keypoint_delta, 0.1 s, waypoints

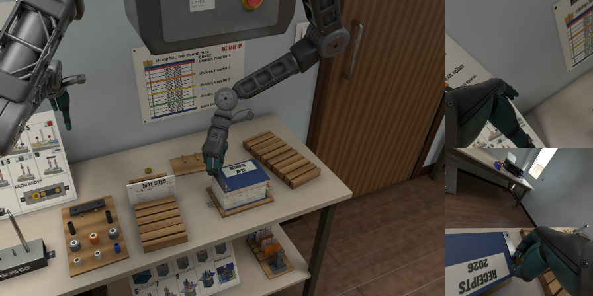R -16 803 928, 0 100 0, -40 0 -92, 16, tips 18 33 123, 23 63 124, 6 66 125, -10 41 58. L -463 620 955, 0 100 0, 39 0 -92, 96, tips 15 12 123, 21 -106 124, 4 -106 125, -13 -107 122. Base. Camera 915, 0 61 79, 100 0 0

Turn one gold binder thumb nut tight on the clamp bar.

R499500500503499478495499524t498504499i500500500m499490497r500501499 L500500501499499499499499499 B500500500
